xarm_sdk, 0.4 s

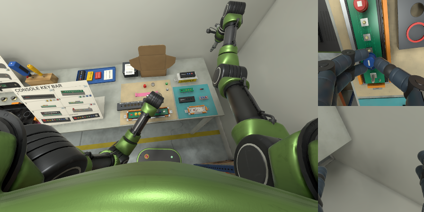R 858 -357 308, 70 -12 -71, 70 -12 71, 126, tips 0 -75 146, 12 74 147, -12 74 147. L 435 23 69, -8 1 -100, 99 -11 -8, 7, tips 0 12 144, 12 -12 146, -12 -12 146. Camera 96 1 835, 43 1 -90, 2 -100 0
right.set_servo_cartesian([858.3, -357.3, 307.9, 134.9, -0.1, 80.1])
right.set_gripper_position(850)
right.move_thumb(0.0, -74.9, 145.6)
right.move_index(11.5, 73.7, 146.7)
right.move_middle(-11.5, 73.7, 146.7)
left.set_servo_cartesian([435.5, 23.0, 68.5, -175.6, -0.2, 83.6])
left.set_gripper_position(48)
left.move_thumb(0.0, 12.4, 144.2)
left.move_index(11.5, -11.9, 145.9)
left.move_middle(-11.5, -11.6, 145.8)

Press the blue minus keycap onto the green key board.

right.set_servo_cartesian([858.5, -357.4, 307.8, 134.9, -0.1, 80.1])
right.move_thumb(0.0, -74.8, 145.6)
right.move_index(11.5, 73.6, 146.8)
right.move_middle(-11.5, 73.6, 146.8)
left.set_servo_cartesian([432.6, 24.7, 65.7, -175.1, -0.1, 83.2])
left.set_gripper_position(0)
left.move_thumb(0.0, 1.4, 139.5)
left.move_index(11.5, -2.4, 142.0)
left.move_middle(-11.5, -3.1, 142.4)
